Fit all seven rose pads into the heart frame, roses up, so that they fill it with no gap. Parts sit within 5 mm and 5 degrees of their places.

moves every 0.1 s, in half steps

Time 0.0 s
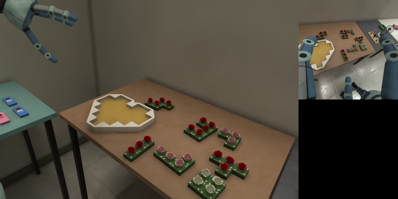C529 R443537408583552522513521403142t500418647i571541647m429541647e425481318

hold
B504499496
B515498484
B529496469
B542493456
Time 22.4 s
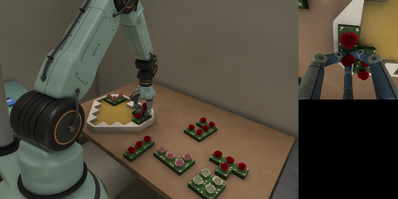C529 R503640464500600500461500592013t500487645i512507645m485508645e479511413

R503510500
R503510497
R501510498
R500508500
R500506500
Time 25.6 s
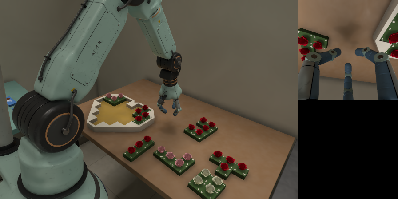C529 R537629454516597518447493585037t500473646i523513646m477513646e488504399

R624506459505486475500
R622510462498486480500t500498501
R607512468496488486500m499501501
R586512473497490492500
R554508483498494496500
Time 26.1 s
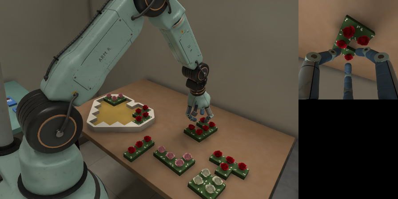C529 R567631444528594521437501577039t500472647i523514646m476514647e500511395

R528506492500496497500
R510502498
hold
hold
R502500501496500505500
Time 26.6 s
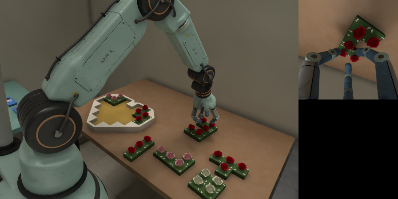C529 R571632443528593521435502576039t500472647i524514646m476514647e502512395

R504502501490500512500
R510510503481502526500
R513518506473502535500
R512532505476500532500
R507542504482498524500
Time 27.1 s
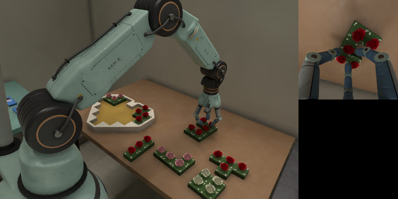C529 R572636443506600504435501576039t500472647i524514646m476514647e510524400

R504540501491500513500
R500536500t500506500i497498501m505497500
R498524499500500500500
R498514499t500506500i496498500m505497500
Rt500506500i495497500m505497500
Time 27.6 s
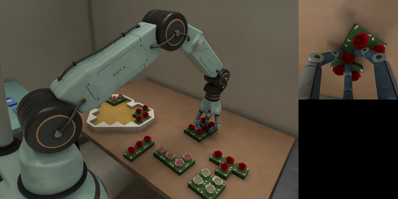C529 R572644443500600500435500576030t500478647i521512647m480511647e514532403

Rt500505500i495497500m505497500
Rt500506500i495497500m505497500
Rt500506500i495497500m505497500
Rt500500499i495497500m501499500
Rt500503498i495497497m505497497
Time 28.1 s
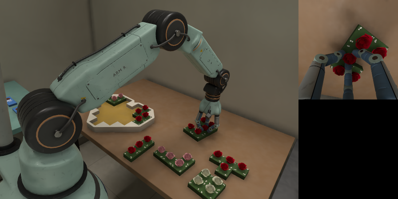C529 R572644443500600500435500576019t500484647i516509648m484509648e514532403

Rt500508496i491494494m510494494
Rt500512495i487493492m515492492
Rt500511495
hold
Ri487493493
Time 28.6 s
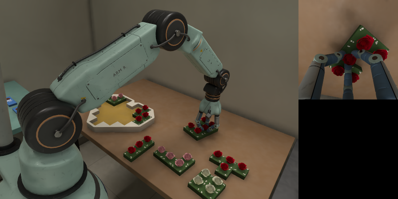C529 R573644443500600500435500576015t500486646i514508646m486507646e514532403

R500492500
R499482502
R495460503500502500500
R484440507500506500500
R459434517500516500500
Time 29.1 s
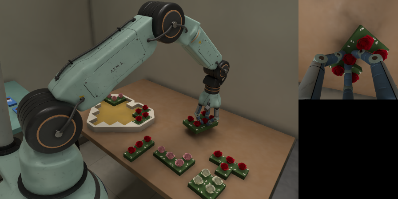C529 R570634445500600500438500579015t500486646i514508646m486507646e511527401

R431442531500528500500
R405462543499538502500
R390484548499542502500
R382494552500546500500
R383498550500548500500
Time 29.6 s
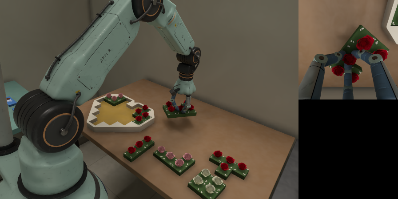C529 R542627457501600500472500596015t500486646i514508646m486507646e496514405

R382500552499548502500m514494493
R381500553499548502500
R381500553500548500500
R381500553500548500500
R379498555500550500500
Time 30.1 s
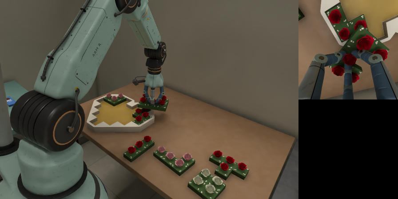C529 R509628472501600500517500599015t500486646i514508646m486507646e481510411

R381500553500548500500
R386500550502546501500
R390500548502546501500
R412500538500536503500
R437504528500526503500
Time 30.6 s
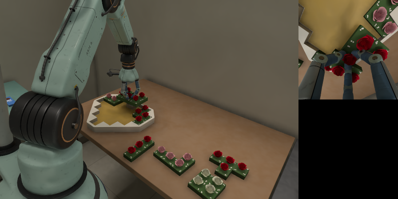C529 R481628485500600500553500585015t500486646i514508646m486507646e467511418

R464514517500516500500
R485524508
R496530502502502501500
R500530500
R503522500
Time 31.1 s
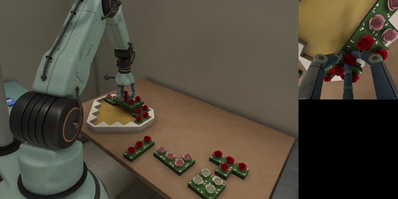C529 R477634487500600500558500582015t500486646i514508646m486507646e466515421

R502512501
R500504500
Ri487492493m514495493
hold
hold
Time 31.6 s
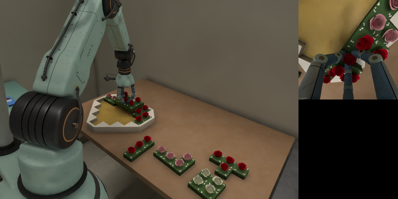C529 R477635487500600500558500582015t500486646i514508646m487508646e466515422

R501502498
R500504497501500498500
R500506497
R501506498501500498500
R501508498
